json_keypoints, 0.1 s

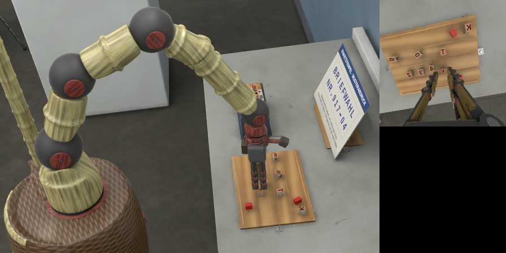R 575 -100 67, 0 0 -100, -52 -85 0, 26. Camera 6 -1232 1385, 24 73 -64, 90 -41 -13
{"arm": {"points": [575.1, -100.4, 186.7, 587.0, -80.3, 66.8, 563.0, -119.7, 66.6]}}

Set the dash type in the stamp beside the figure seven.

{"arm": {"points": [574.1, -101.2, 180.3, 586.3, -81.7, 60.3, 563.1, -121.6, 60.3]}}
